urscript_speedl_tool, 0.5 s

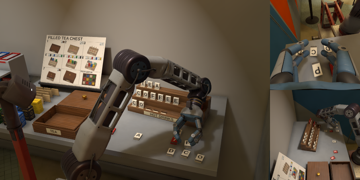R 165 666 885, -36 57 -74, -88 4 46, 34, tips 18 -25 147, 18 25 147, -18 25 146, -18 -26 147. Base. Camera 1510, -2 44 90, 100 6 0

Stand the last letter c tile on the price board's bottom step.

speedl(in_tool([-0.020, -0.011, 0.019, -0.05, 0.11, -0.04]), a=5)
rq_move(187)
set_thumb([0.000, 0.000, 0.000])
set_index([0.000, 0.000, 0.000])
set_middle([0.000, 0.000, 0.000])
set_ring([0.000, 0.000, 0.000])
set_base([0.000, 0.000, 0.000])
